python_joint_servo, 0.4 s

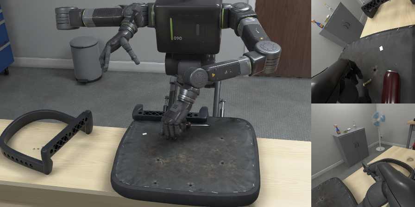R joints 112 54 -86 137 -135 98 -31, 506 -188 1002, 64 38 -67, 55 -83 5, 96, tips 15 -12 123, 21 106 124, 4 106 125, -13 107 122, -28 104 102. L joints 90 21 -84 77 63 -56 16, 643 22 792, 9 11 -99, -74 67 0, 11, tips 18 -28 107, 18 -65 108, 6 -43 74, -10 -40 66, -21 -40 58. Torso joints 174. Camera 1729 203 1572, -84 -19 -50, -19 98 -4
right.servo_j([1.963, 0.950, -1.498, 2.397, -2.352, 1.711, -0.540])
right.gripper.move(0.096)
right.move_thumb(0.015, -0.012, 0.123)
right.move_index(0.021, 0.106, 0.124)
right.move_middle(0.004, 0.106, 0.125)
right.move_ring(-0.013, 0.107, 0.122)
right.move_little(-0.028, 0.104, 0.102)
left.servo_j([1.575, 0.366, -1.473, 1.350, 1.095, -0.979, 0.284])
left.gripper.move(0.011)
left.move_thumb(0.018, -0.028, 0.107)
left.move_index(0.018, -0.065, 0.108)
left.move_middle(0.006, -0.043, 0.074)
left.move_ring(-0.010, -0.040, 0.066)
left.move_little(-0.021, -0.040, 0.058)
torso.move(0.174)

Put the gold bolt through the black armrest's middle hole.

right.servo_j([1.965, 0.950, -1.497, 2.398, -2.350, 1.711, -0.541])
left.servo_j([1.552, 0.382, -1.359, 1.229, 1.375, -0.981, 0.112])
left.gripper.move(0.012)
left.move_thumb(0.018, -0.027, 0.106)
left.move_middle(0.006, -0.043, 0.075)
left.move_ring(-0.010, -0.040, 0.065)
left.move_little(-0.021, -0.039, 0.059)
